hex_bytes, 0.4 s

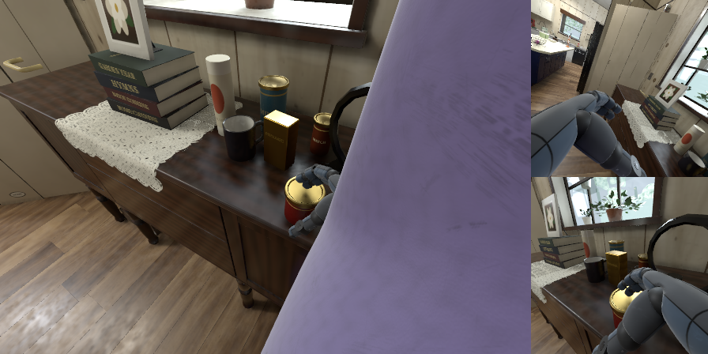R 60 288 226, -66 71 24, 26 -8 96, 83, tips 17 -11 104, 26 92 106, 7 92 106. L -284 90 -34, 37 44 82, 91 0 -41, 83, tips 17 11 104, 26 -92 107, 7 -92 107. Camera 382, 0 71 71, 100 0 0

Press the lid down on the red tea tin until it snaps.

77C7D087E8027F97FA0008008008008008008008008008007FD80B7F2800800800000800800800800800800800800800
